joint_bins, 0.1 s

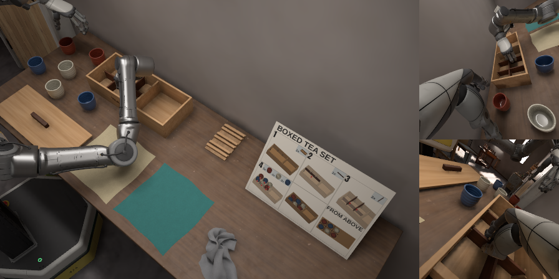R joints 60 37 -31 93 100 -96 -47, 629 -101 42, -1 3 -100, -32 95 3, 4, tips 16 38 135, 26 60 135, 6 57 135, -11 46 60. L joints 72 74 -42 118 98 -72 13, 599 221 203, 0 0 -100, -64 77 0, 104, tips 9 10 133, 25 -112 135, 6 -113 135, -11 -113 131. Torso joints 536. Base. Camera 181 -1182 1300, 36 43 -83, 75 -66 -2

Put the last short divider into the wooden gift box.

128 128 128 128 128 128 128 13 128 127 128 128 129 128 128 129 128 128 128 128 128 128 128 128 128 128 128 255 128 128 128 128 128 128 128 128 128 128 128 128 128 128 128 128
